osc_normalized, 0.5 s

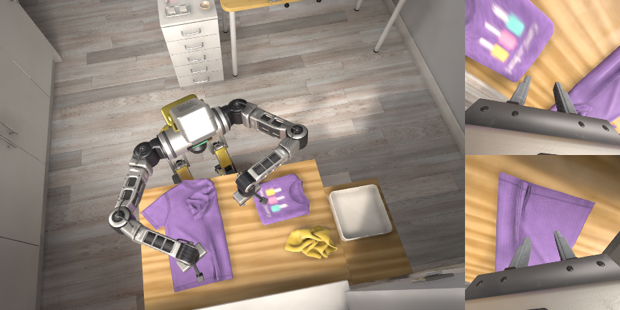R 516 -229 112, 0 0 -100, 23 -97 0, 46. L 397 77 122, 5 1 -100, 21 -98 0, 46. Base. Camera 727 -108 1459, -37 15 -91, 46 88 -4

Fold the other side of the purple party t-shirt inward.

[-0.335, 0.252, 0.005, 0.010, 0.006, 0.261, 0.16, 0.628, 0.258, 0.016, 0.055, -0.152, 0.190, 0.16, 0.000, 0.000, 0.000]
